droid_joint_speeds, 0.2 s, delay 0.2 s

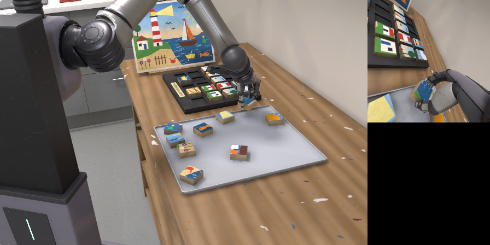R joints 125 19 -54 113 -61 47 56, 351 -490 56, 0 0 -100, 91 -42 0, 38, tips 13 15 104, 20 65 105, 5 65 105, -8 34 52. Torso joints 749. Base. Camera -721 -599 610, 83 25 -51, 26 -96 -5

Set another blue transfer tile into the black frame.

[-0.07, -0.44, 0.39, -0.27, -0.44, 0.06, -0.04, 0.69, -0.005, -0.034, 0.011, -0.001, 0.019, 0.005, 0.001, 0.015, 0.005, 0.000, 0.000, -0.005, 0.000, 0.000, 0.000, 0.00]
